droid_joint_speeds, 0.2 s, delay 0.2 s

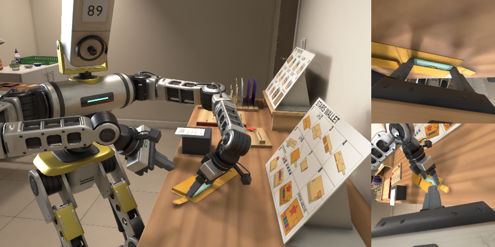R joints 94 43 -91 110 -77 41 -152, 453 2 140, 19 75 -64, 62 -60 -51, 0. L joints 90 24 -102 65 -61 100 -134, 447 139 18, -53 -7 -85, 9 -100 2, 91. Torso joints 282. Base. Camera 990 -481 505, -67 67 -32, 71 71 1

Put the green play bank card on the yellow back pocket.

[0.00, 0.00, 0.00, 0.00, 0.00, 0.00, 0.00, 1.00, 0.00, 0.00, 0.00, -0.01, 0.01, 0.01, -0.01, 0.04, 0.000, 0.000, 0.000, 0.00]
